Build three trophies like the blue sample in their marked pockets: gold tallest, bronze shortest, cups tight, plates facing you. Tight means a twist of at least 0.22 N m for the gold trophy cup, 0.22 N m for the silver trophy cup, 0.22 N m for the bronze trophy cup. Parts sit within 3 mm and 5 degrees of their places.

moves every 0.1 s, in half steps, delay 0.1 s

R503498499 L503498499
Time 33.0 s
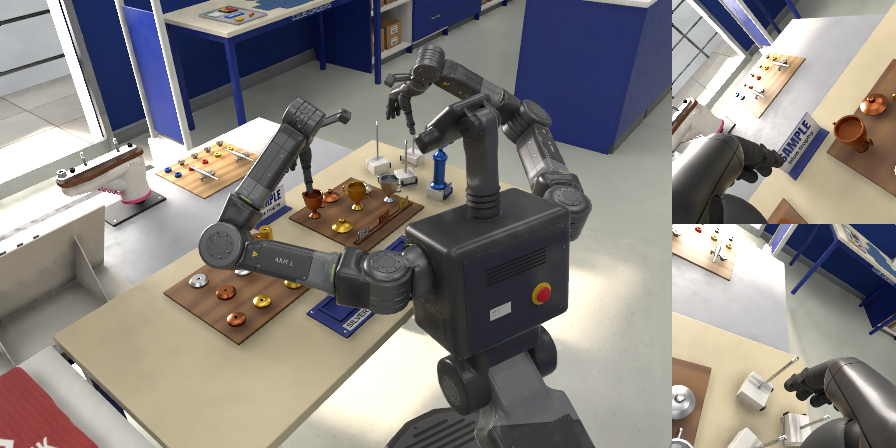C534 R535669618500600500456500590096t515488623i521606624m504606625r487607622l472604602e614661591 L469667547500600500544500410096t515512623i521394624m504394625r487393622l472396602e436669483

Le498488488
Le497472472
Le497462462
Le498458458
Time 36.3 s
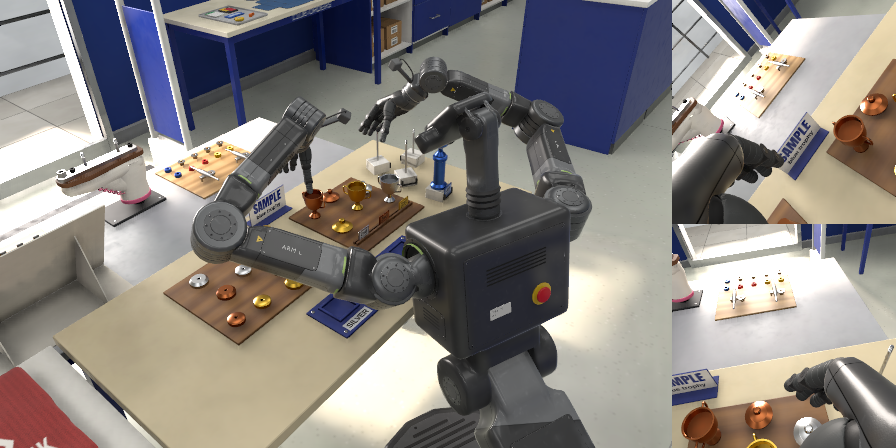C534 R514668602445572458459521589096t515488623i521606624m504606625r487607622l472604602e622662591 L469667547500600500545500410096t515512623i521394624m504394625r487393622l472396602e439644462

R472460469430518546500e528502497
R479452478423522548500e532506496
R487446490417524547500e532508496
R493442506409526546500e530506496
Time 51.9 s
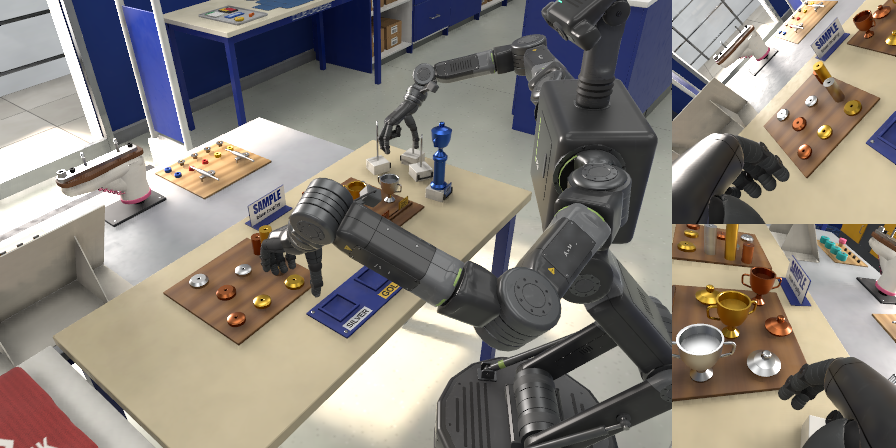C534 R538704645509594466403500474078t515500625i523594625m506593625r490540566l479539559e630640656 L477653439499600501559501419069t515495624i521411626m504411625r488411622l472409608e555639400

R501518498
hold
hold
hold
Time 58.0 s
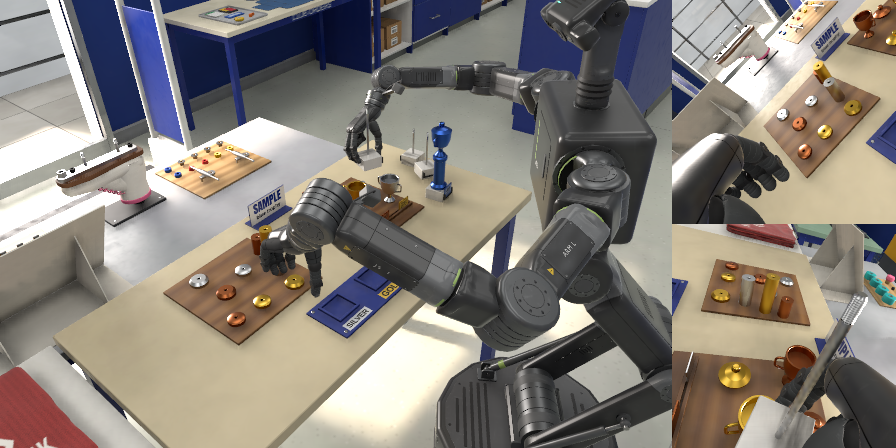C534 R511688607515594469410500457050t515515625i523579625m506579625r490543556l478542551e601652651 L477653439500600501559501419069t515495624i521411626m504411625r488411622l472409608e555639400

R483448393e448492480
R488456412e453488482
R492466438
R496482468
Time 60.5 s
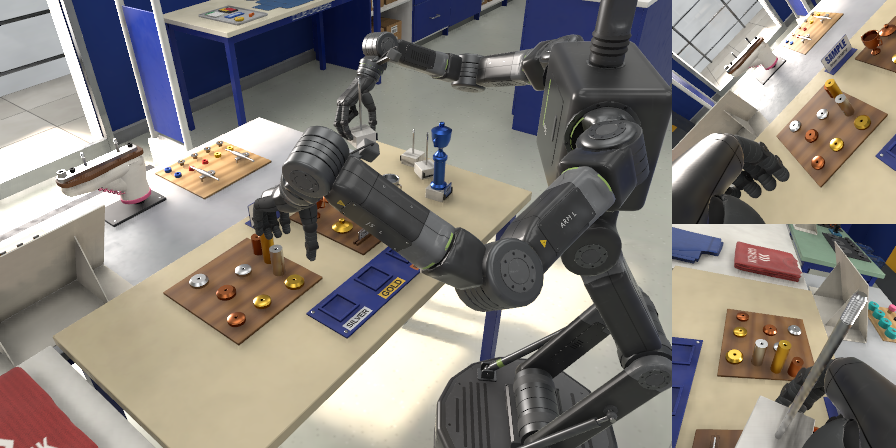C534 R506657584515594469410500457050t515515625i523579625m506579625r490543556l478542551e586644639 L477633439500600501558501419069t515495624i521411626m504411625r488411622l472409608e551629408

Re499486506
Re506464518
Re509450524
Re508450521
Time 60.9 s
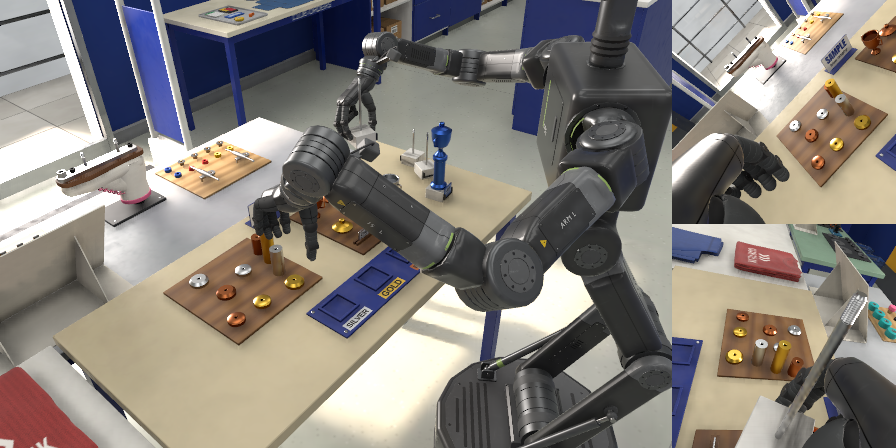C534 R506657584515594469410500457050t515515625i523579625m506579625r490543556l478542551e587641641 L477633439500600501559501419069t515495624i521411626m504411625r488411622l472409608e551629408

Re507450518
Re506450516
Re505450513
Re506450511
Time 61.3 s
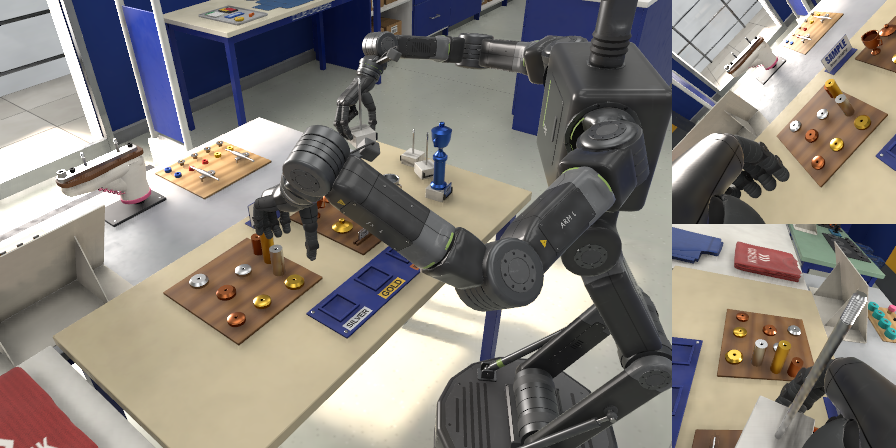C534 R506657584515594469410500457050t515515625i523579625m506579625r490543556l478542551e588630645 L477633439499600501559501419069t515495624i521411626m504411625r488411622l472409608e550629408

Re505452509
Re504454506
Re499460502
Re499456502
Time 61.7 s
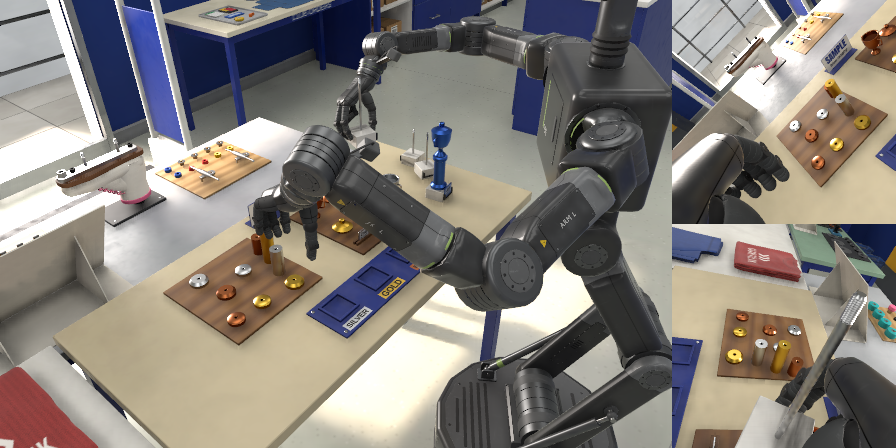C534 R506657584515594469410500457050t515515625i523579625m506579625r490543556l478542551e589620647 L477633439500600501559501419069t515495624i521411626m504411625r488411622l472409608e550629408

R503496499e500454500 Le500500500
Re499454497
hold
hold
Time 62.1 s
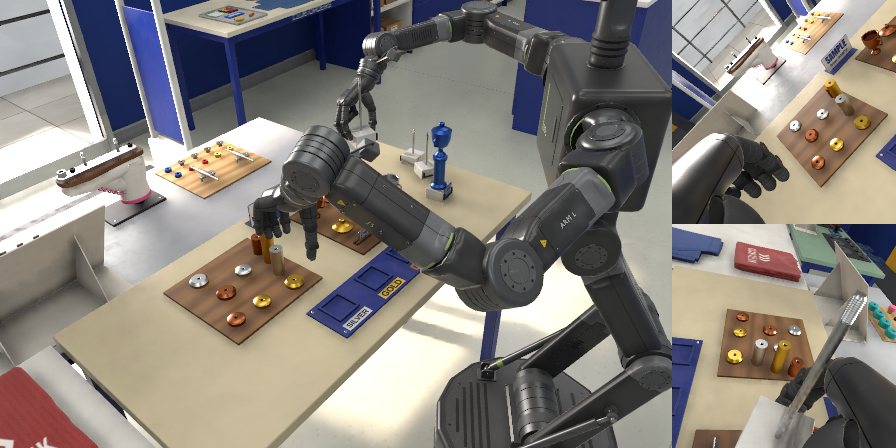C534 R506657584515594469410500457050t515515625i523579625m506579625r490543556l478542551e590611647 L477633439499600501559501419069t515495624i521411626m504411625r488411622l472409608e551629407

hold
hold
R504512485500510500500
R506530466500520500500
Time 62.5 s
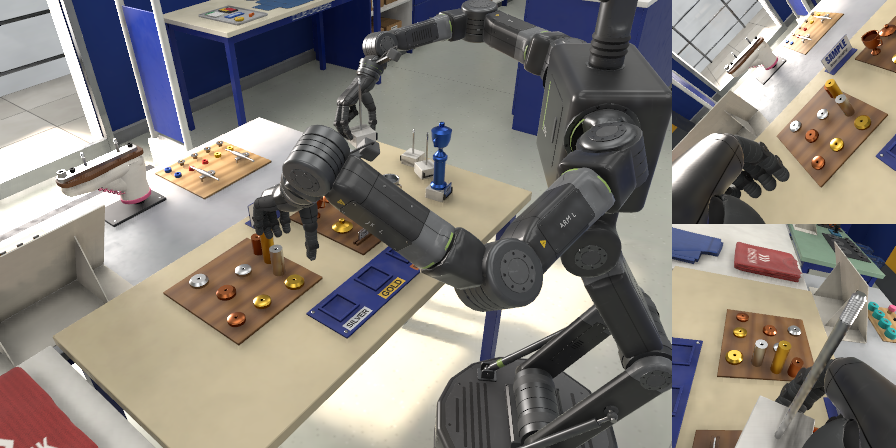C534 R506657584515594469409500458050t515515625i523579625m506579625r490543556l478542551e590610647 L477633439499600501559501419069t515495624i521411626m504411625r488411622l472409608e550629408

R507548442500530500500
R508558430502538501500
R512566420500542500500e462524482
R511568418500542500500e453560471
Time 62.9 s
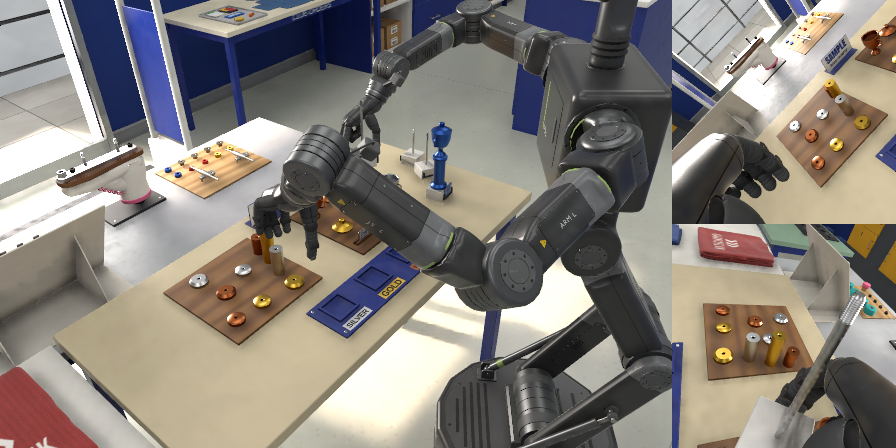C534 R507669571508594467402501479050t515515625i523579625m506579625r490543556l478542551e587610645 L477633439499600501559501419069t515495624i521411626m504411625r488411622l472409608e550629408

R510572415500546500500e441574460
R509574413499548502500e432570445
R510574411499550502500e427576427
R510574411499550502500e427580412
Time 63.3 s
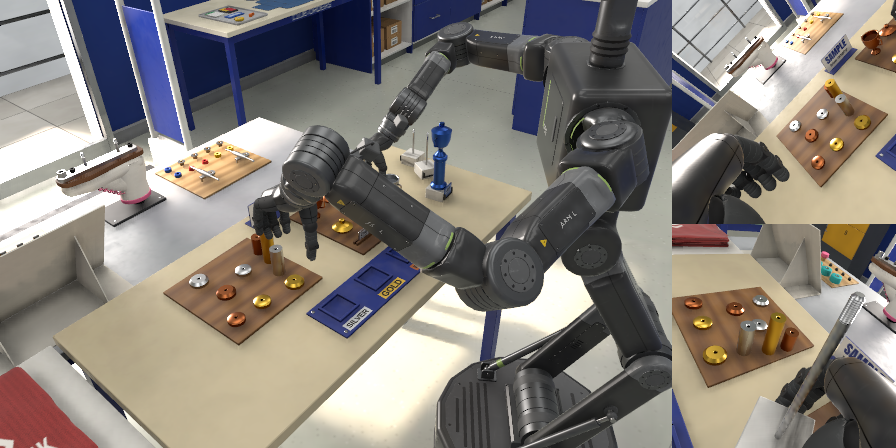C534 R508684554497594466401501511050t515515625i523579625m506579625r490543556l478542551e575623637 L477633439500600501558501419069t515495624i521411626m504411625r488411622l472409608e551629407

R510574411499550502500e431582397
R511576409500550500500e437582382 L504496502
R512576411502550501500e450582372
R511576413502548501500e465580368
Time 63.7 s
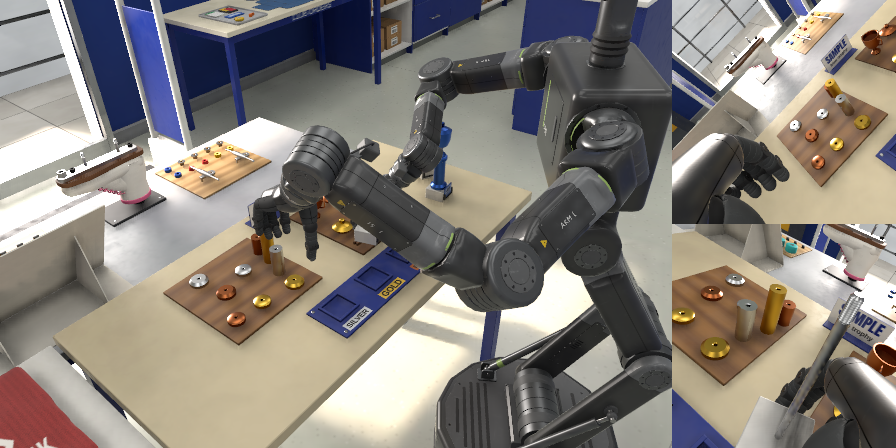C534 R509701535485594469411501545050t515515625i523579625m506579625r490543556l478542551e561639617 L477633439500600501559501419069t515495624i521411626m504411625r488411622l472409608e551629407

R510566430500538500500e483566388
R508556456500526500500e496548422
R506536481500514500500e501526457
R504516495
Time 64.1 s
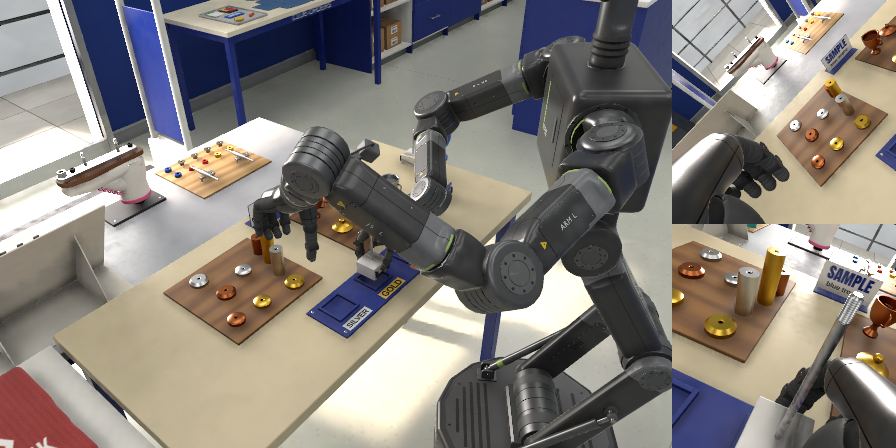C534 R510714522478594474424500565050t515515625i523579625m506579625r490543556l478542551e557653595 L477633439500600501559501419069t515495624i521411626m504411625r488411622l472409608e550629407

hold
hold
hold
R502496501500498496500
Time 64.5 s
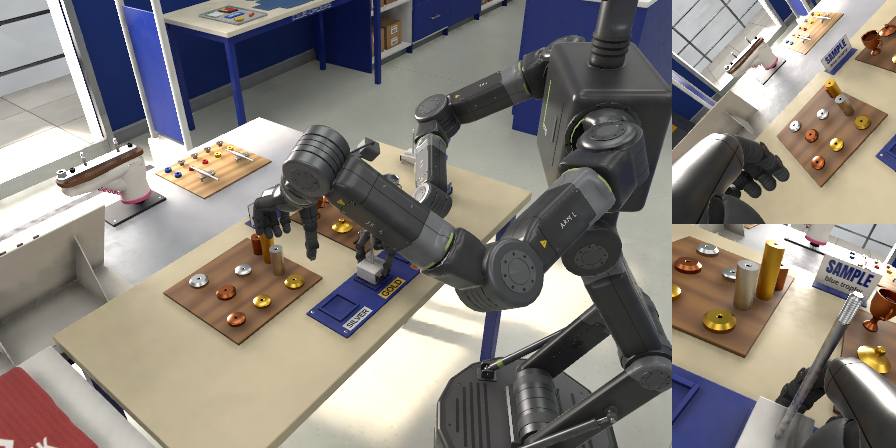C534 R511716522478594474425500566050t515515625i523579625m506579625r490543556l478542551e557655593 L477633439499600501558501419069t515495624i521411626m504411625r488411622l472409608e550629408

R501496503500498489500
R500498504501498487500
R501502503
R499502502
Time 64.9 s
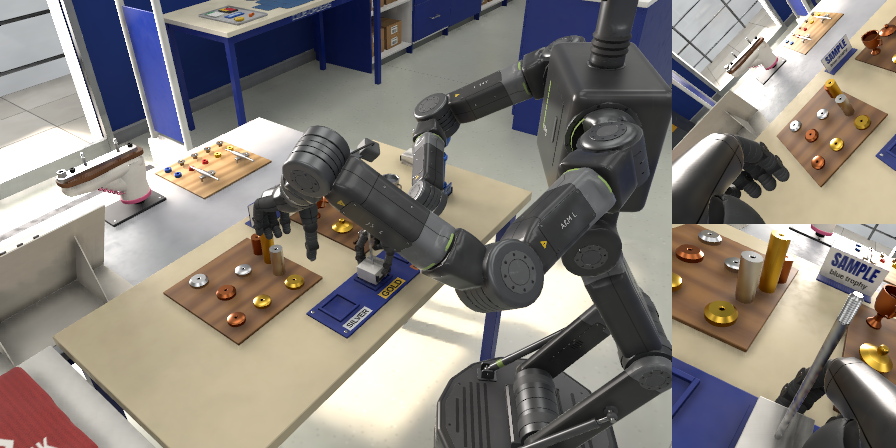C534 R511716522485595474424505565050t515515625i523579625m506579625r490543556l478542551e557654593 L477633439500600501559501419069t515495624i521411626m504411625r488411622l472409608e550629407

R496500500
R496500500500500504500
R501502503498500510500
R505506504499500513500
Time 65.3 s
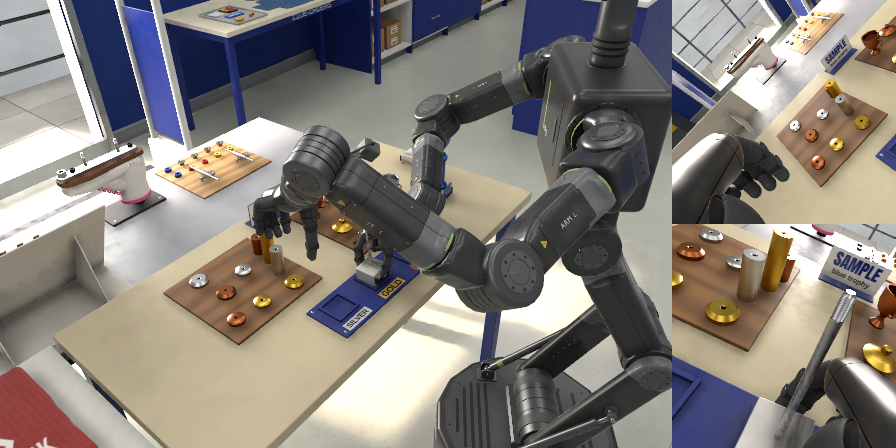C534 R510717521483595475424504565050t515514625i523579625m506579625r490543556l478542551e557654592 L477633439499600501559501419069t515495624i521411626m504411625r488411622l472409608e550629407

R506508502500500511500
R506508502499500508500
R506504502
hold
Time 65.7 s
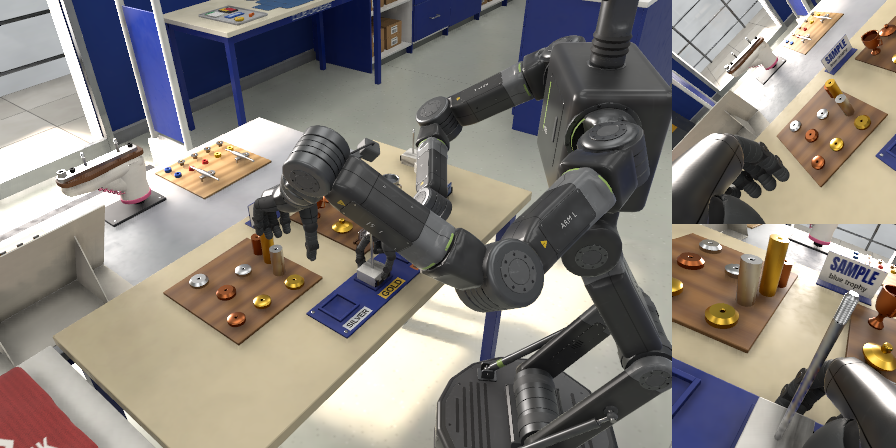C534 R510719522477594474424500565050t515514625i523579625m506578625r490543556l478542551e558657593 L477633439500600501559501419069t515495624i521411626m504411625r488411622l472409608e550629408

hold
Rt503543486
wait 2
Re508514497
R502498501e527542498
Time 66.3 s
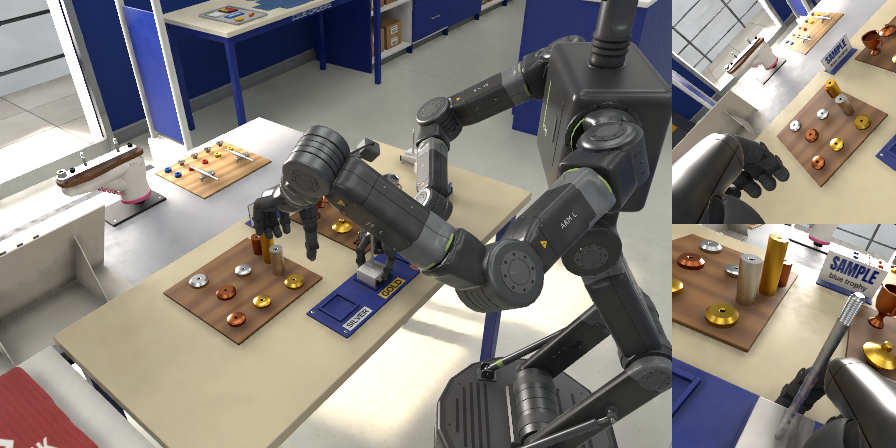C534 R511719522477594474424500565050t515514625i523579625m506579625r490543556l478542551e558657593 L477633439499600501559501419069t515495624i521411626m504411625r488411622l472409608e550629408

Re545566496
Re556574491
Re559572484
Re560566478
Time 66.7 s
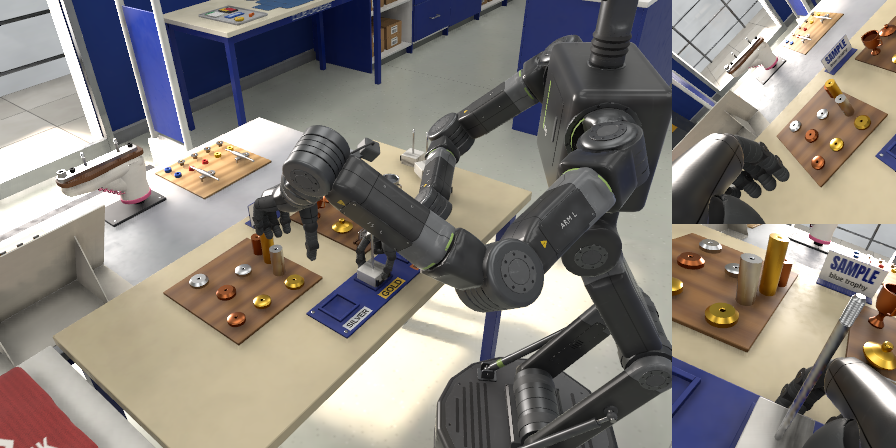C534 R511719522477594474424500565050t515514625i523579625m506579625r490543556l478542551e566668593 L477633439499600501559501419069t515495624i521411626m504411625r488411622l472409608e550629408

Re560562471
Re562558466
Re564554458
Re566548452
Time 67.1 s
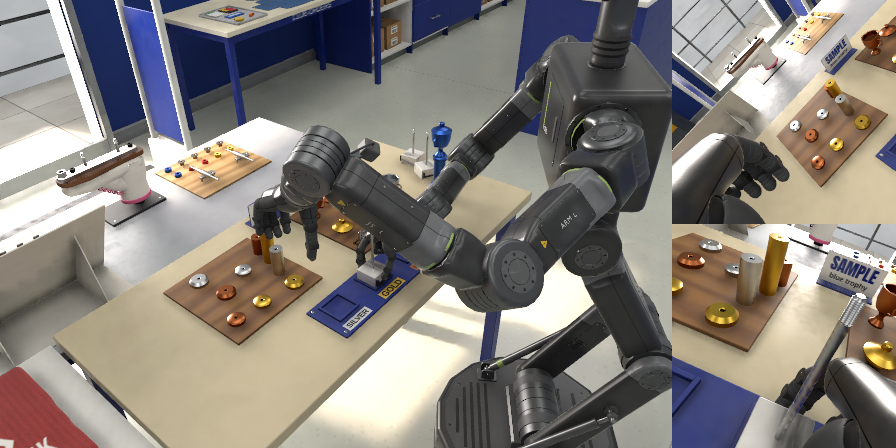C534 R511719522477594474424500565050t515514625i523579625m506579625r490543556l478542551e579681588 L477633439499600501559501419069t515495624i521411626m504411625r488411622l472409608e550629408

Re565542445
Re565538441
R501498503e546524454
hold
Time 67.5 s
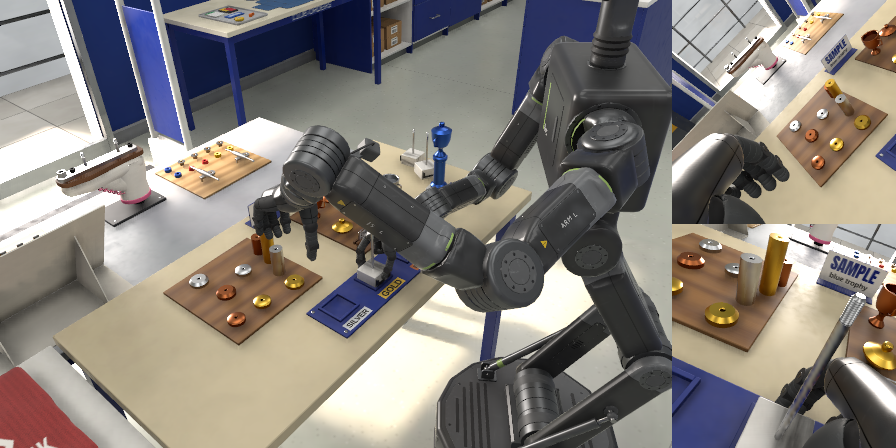C534 R511719522477594473424500565050t515514625i523579625m506579625r490543556l478542551e592690577 L477633439499600501558501419069t515495624i521411626m504411625r488411622l472409608e550629408

hold
hold
Rt501523496i500489499m500489498
Rt499500500i500500501m500499500
Rt500499500i500501500m500501500
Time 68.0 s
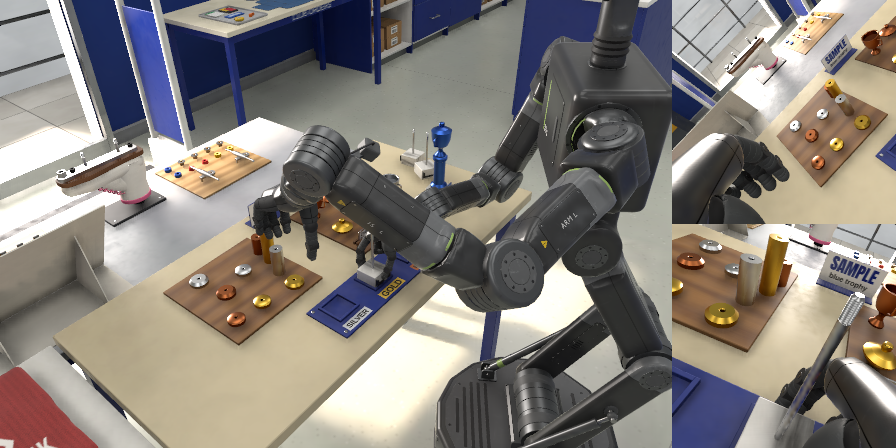C534 R511719522477594473424500565050t515514625i523579625m506579625r490543556l478542551e595691574 L477633439499600501559501419069t515495624i521411626m504411625r488411622l472409608e550629408

Rt500499500i500502500m500502500
Rt500499500i500502500m500502500
Rt500499500i500503500m500503500
Rt500492499i500508500m500508500r500499504l501498502
Rt500492500i500509500m500509500l500499503
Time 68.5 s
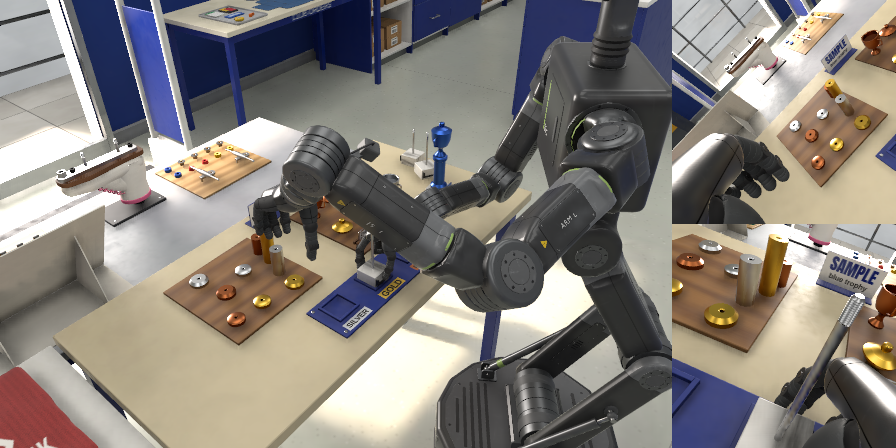C534 R510719522477594473424500565056t515510625i524582626m506582626r490543556l478542551e595691574 L477633439499600501558501419069t515495624i521411626m504411625r488411622l472409608e550629408

Rt500495500i500506500m500505500r500498507l501498506
Ri500501500r500500504l500499504
R504496502t500502500r500501503
R504494502r500500502l500500502
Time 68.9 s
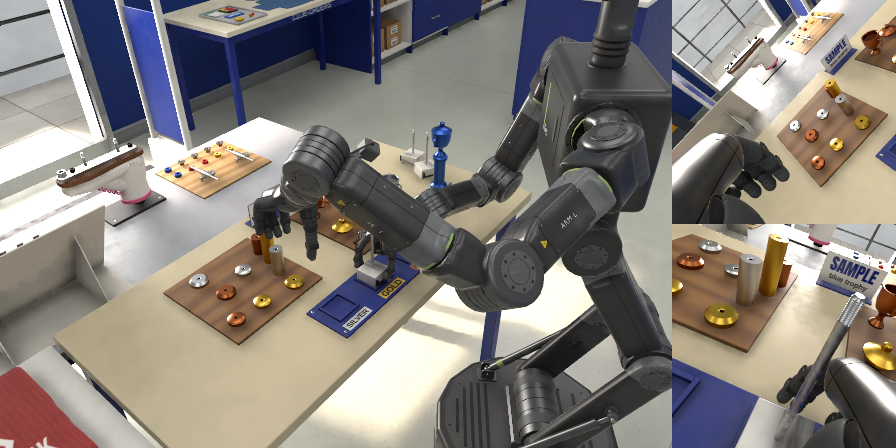C534 R510719522477594473424500565071t515503625i524590626m506589626r490541562l478540556e595691574 L477633439500600501559501419069t515495624i521411626m504411625r488411622l472409608e550629408

R504482502r500500502
R503462503
R504436511r500499501l501500501
R507418525r500499501
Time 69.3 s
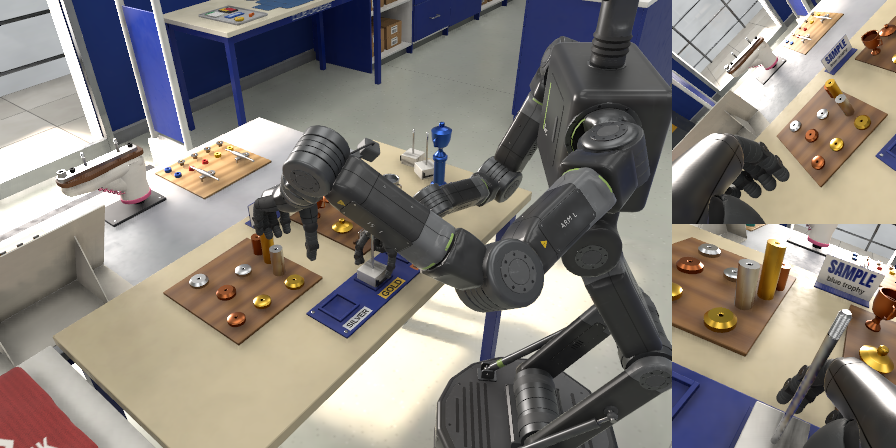C534 R511716522477594473424500565069t515505624i524589626m506589626r490542564l478540558e595691574 L477633439499600501559501419069t515495624i521411626m504411625r488411622l472409608e550629408

R514412549502494501500
R520420576502486501500r500499501l500499501e495494563
R527432599500482500500e507492590
R530446613500480500500e520490602
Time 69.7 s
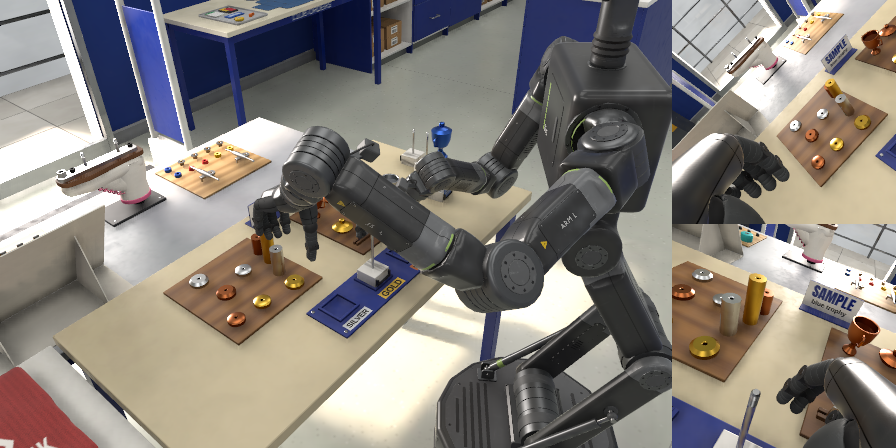C534 R513699531478594473421499561069t515505624i524589626m506589626r490541565l479539559e593690581 L477633439500600501559501419069t515495624i521411626m504411625r488411622l472409608e550629408

R531454616500480500500e530488602
R531456616500480500500e535482602
R532456614500480500500e539474602
R532456614500480500500e546466602
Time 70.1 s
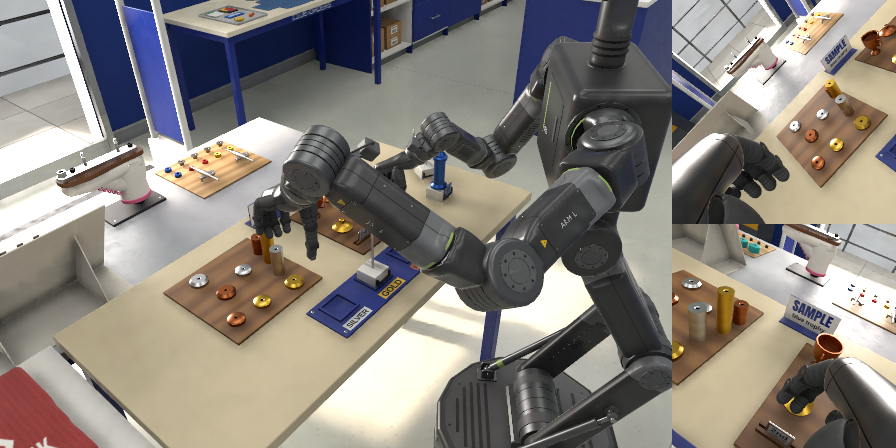C534 R519689554482594470413499550069t515505624i524589626m506589626r490540566l478539560e599687602 L477633439499600501558501419069t515495624i521411626m504411625r488411622l472409608e550629408

R531456616500482500500
R531456616500482500500
R531456616500480500500
R532456614500480500500
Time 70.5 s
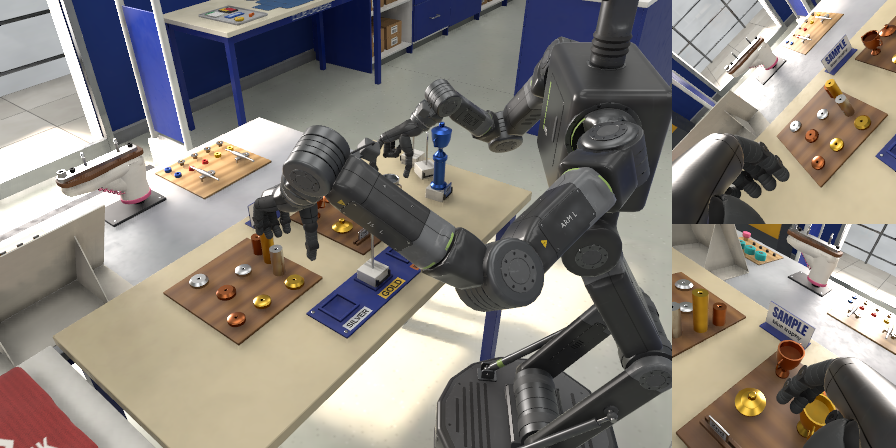C534 R526680577486594468407499537069t515505624i524589626m506589626r490540566l478539560e609679622 L477633439499600501558501419069t515495624i521411626m504411625r488411622l472409608e550629408

R532456614498482499500
R534456614499482497500
R532454614500480500500e557448544
R530456613500480500500e547460529
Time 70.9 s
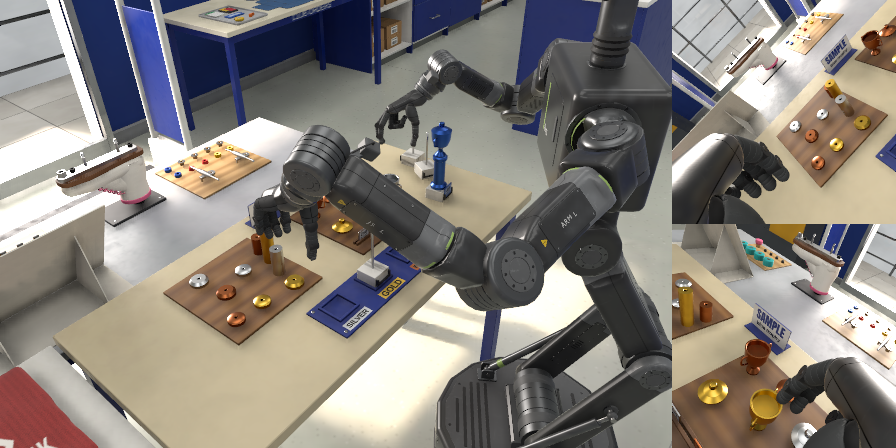C534 R532671601491594466403499524069t515505624i524589626m506589626r490540566l478539560e623667638 L477633439499600501558501419069t515495624i521411626m504411625r488411622l472409608e550629408

R531456616500480500500e534464523
R530456613500482500500e522466520
R529470610500480500500e513474516
R530492608501478498500
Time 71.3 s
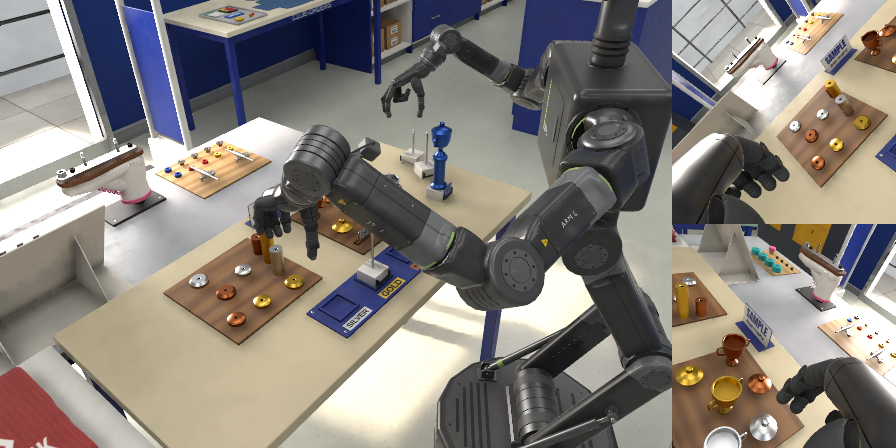C534 R539662625495593465401499510069t515505624i524589626m506589626r490540566l478539560e631659643 L477633439499600501559501419069t515495624i521411626m504411625r488411622l472409608e550629408

R525526589501482498500
R517560557
R509578525
R505572509
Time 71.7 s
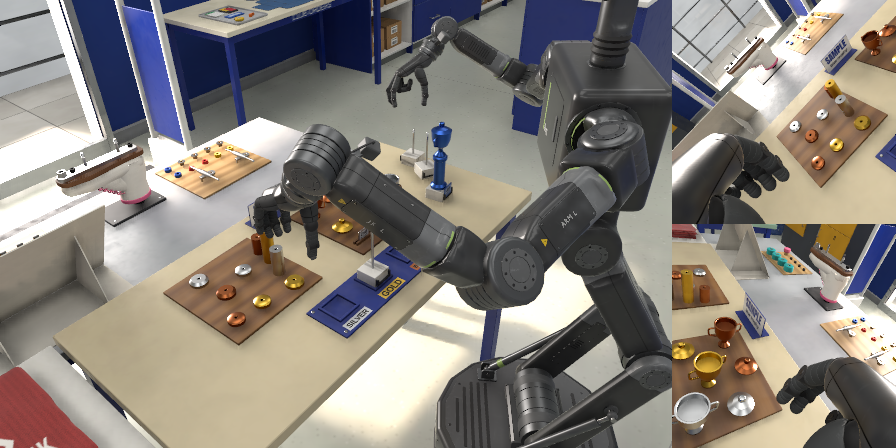C534 R543666643499593464400499499069t515505624i524589626m506589626r490540566l478539560e633658643 L477633440499600501559501419069t515495624i521411626m504411625r488411622l472409608e550629408

R502546501
R501522498
hold
hold
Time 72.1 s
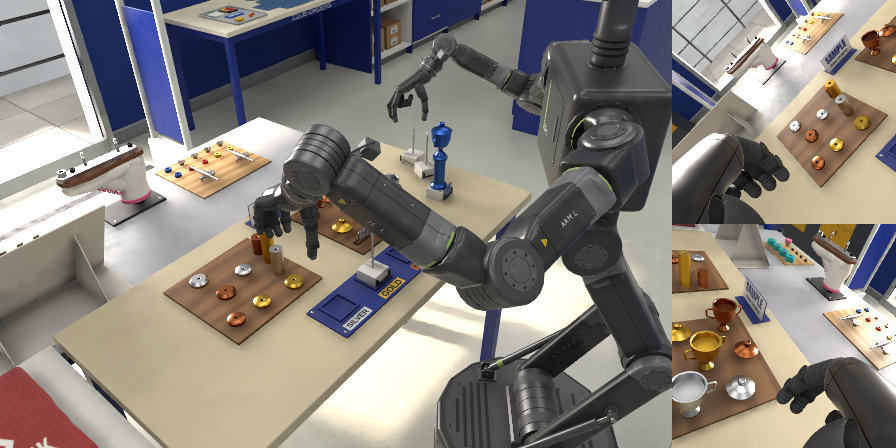C534 R544677644500593465400499499069t515505624i524589626m506589626r490540566l478539560e635663640 L477633439499600501559501419069t515495624i521411626m504411625r488411622l472409608e550629408

hold
R510512517500512500500t500495500i500505500m500505500
R518530540500526500500
R530552563500544500500
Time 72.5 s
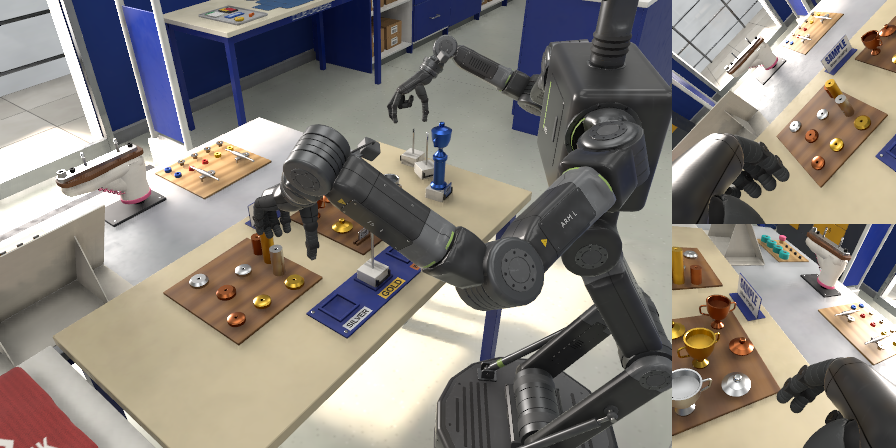C534 R545679647498594465400499504074t515503625i524591626m506591626r490540566l478539560e636663640 L477633439499600501558501419069t515495624i521411626m504411625r488411622l472409608e550629408

R534564578502554501500
R539572586503560499500
R537574587501560498500
R531572570501552498500
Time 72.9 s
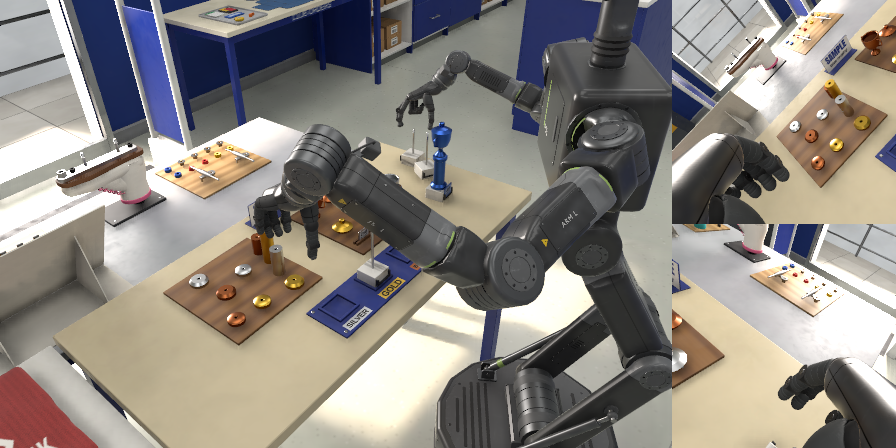C534 R551693663485594469409500542079t515500624i524594626m506594626r490540566l478539560e644670632 L477633439499600501559501419069t515495624i521411626m504411625r488411622l472409608e550629408

R521568548503538499500
R512562527503522499500
R505552513
R500530504
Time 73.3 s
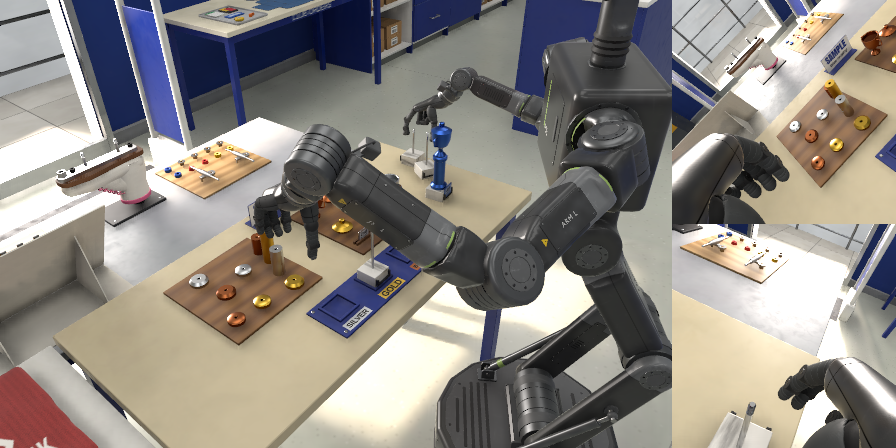C534 R555707672479594473421500561079t515500624i524594626m506594626r490540566l478539560e647675626 L477633439499600501559501419069t515495624i521411626m504411625r488411622l472409608e550629408

R500512500
hold
hold
R493512491t500502500m500498500
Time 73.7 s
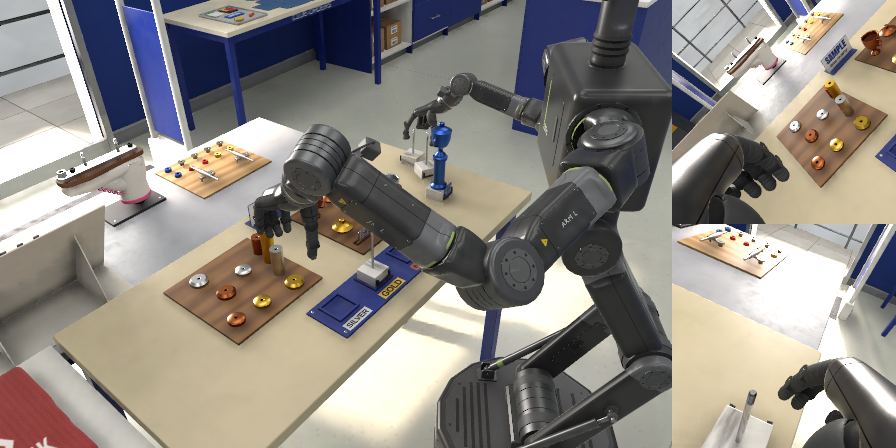C534 R555710672479594473421500561079t515500624i524594626m506594626r490540566l478539560e646677625 L477633439499600501559501419069t515495624i521411626m504411625r488411622l472409608e550629408

R486528481t500504500i500497500m500495500
R482538475t500504500
R482536477t500504500
R484534480i500497500
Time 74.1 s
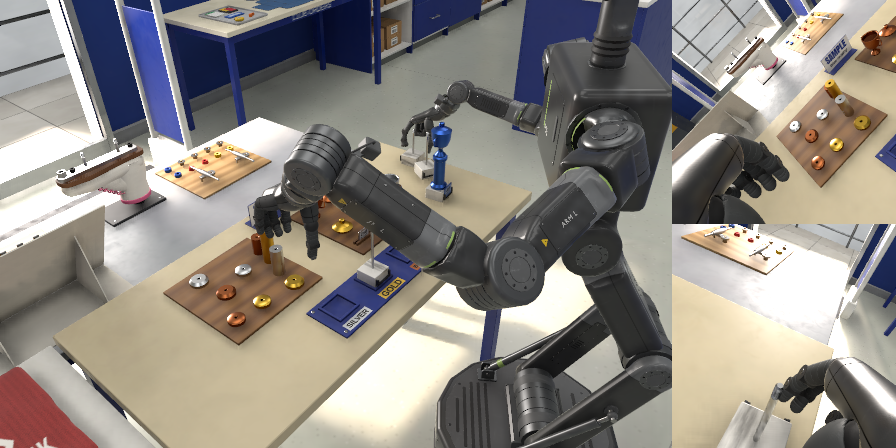C534 R552716669479594473421500561072t515503624i524591626m506589626r490540566l478539560e645679623 L477633439499600501559501419069t515495624i521411626m504411625r488411622l472409608e550629408

R488526486t500504500i500495500m500496500
R495518491t500509500i500491500m500491500
R499508497500498500500t500511500i500491500m500488500
Rt500511500i500490500m500488500
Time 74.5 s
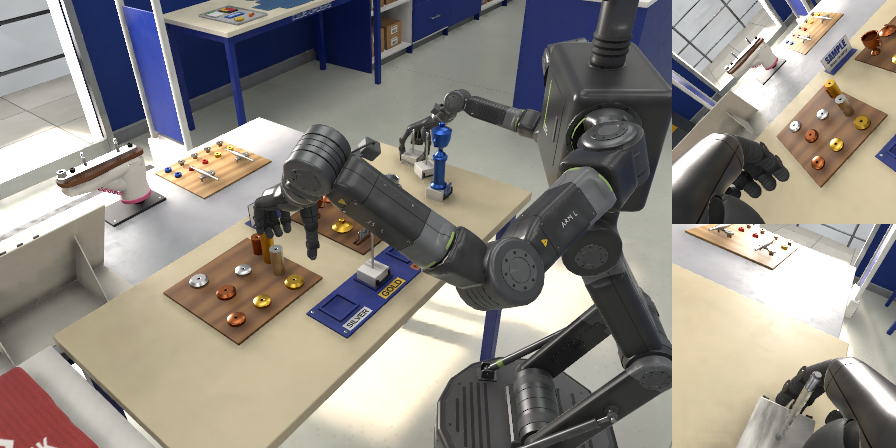C534 R550721666479594473421500561058t515510625i523584626m506583626r490540566l478539560e644681620 L477633439499600501559501419069t515495624i521411626m504411625r488411622l472409608e550629408

Rt500498500i500489500m500488500
Rt500505499i500498499m500496498
Rt502523496i499492498m500490496r500501498l501501498
Rt504541490i499488497m499485495r500500497
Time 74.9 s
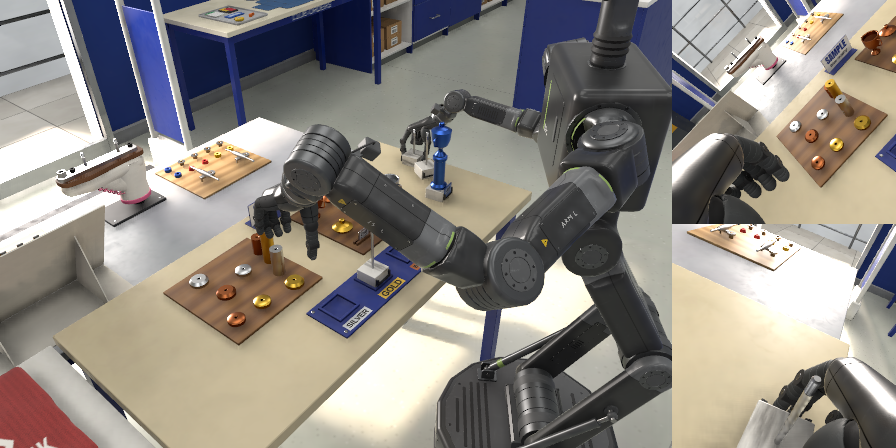C534 R550721666479594473420500561053t515510624i524577626m507579626r490540566l478539560e644681621 L477633439499600501559501419069t515495624i521411626m504411625r488411622l472409608e550629408

Rt504544488i498484497m499481495r500500497l501501497
R500494500t504544487i498481496m499477493r500500497
R498472499r500500497l500500498
R494444498t504542487i499480496m499476492r500500497l500500498
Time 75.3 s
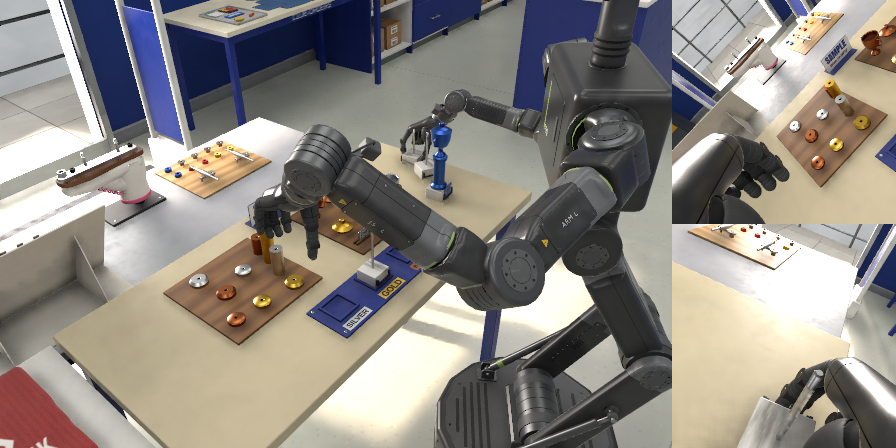C534 R551720666480594473421500561051t515514624i523578625m506581626r490540562l479540556e644681620 L477633439499600501559501419069t515495624i521411626m504411625r488411622l472409608e550629408

R485412489500496500500r500500497l500500498
R474398474500490500500
R452398455499474502500r500501497l500501498
R433408439500456500500
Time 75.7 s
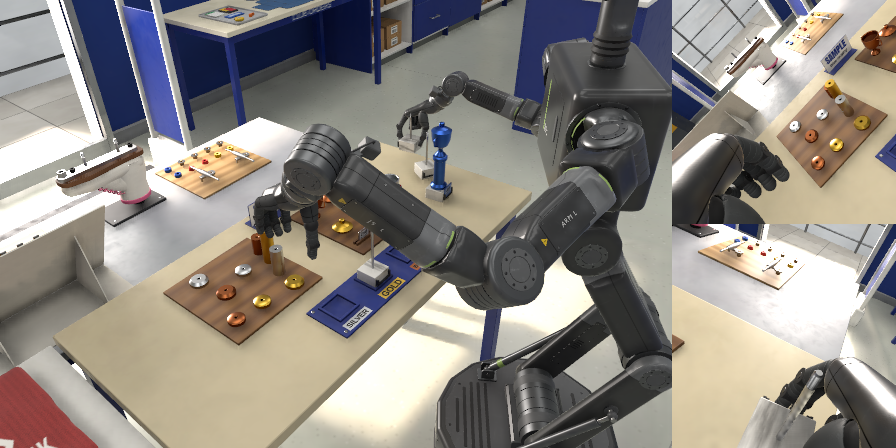C534 R547703663481594472418500557051t515514624i523578625m506581626r490540559l479540554e643677625 L477633439499600501559501419069t515495624i521411626m504411625r488411622l472409608e550629408

R420418429500448500500
R415424424500450500500r500501498l500501498
R416428423499452502500e405470529
R419430424499452502500
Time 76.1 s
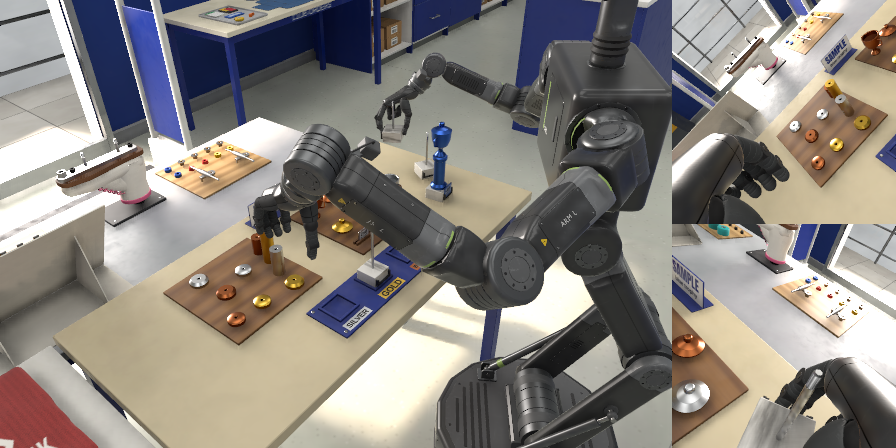C534 R530688648492594468403500525051t515514624i523578625m506581626r490542557l478541552e630670635 L477633440499600500559501419069t515495624i521411626m504411625r488411622l472409608e550629408

R434440435499460502500r500502499
R451454453499472502500
R474474474499484502500
R491488490
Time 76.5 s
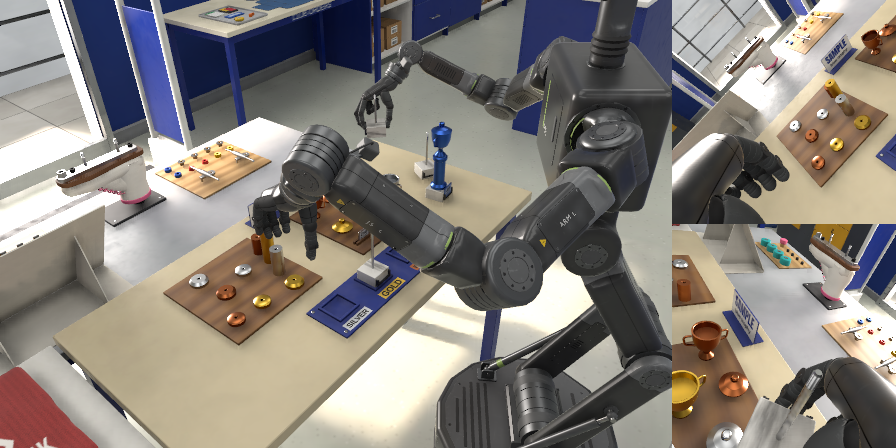C534 R518677636500594466400500500051t515514624i523578625m506581626r490543556l478542551e612664638 L477633439500600501558501419069t515495624i521411626m504411625r488411622l472409608e550629408

hold
hold
R503498499
R503506499e501506503 L501508498e495514507
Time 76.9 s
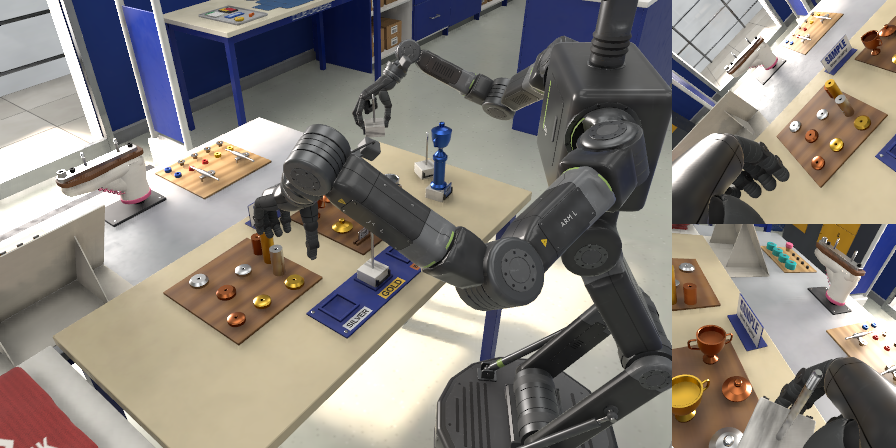C534 R517677635500594466400500498051t515514624i523578625m506581626r490543556l478542551e610664638 L477633439499600501559501419069t515495624i521411626m504411625r488411622l472409608e550629407

R503522499e502516505 L501524498e492534509
R502538501e505528509 L502542501e493552510
R502550501498500499500e506536507 L502552501e494558508
R502548501e504538506 L503550499e495556507
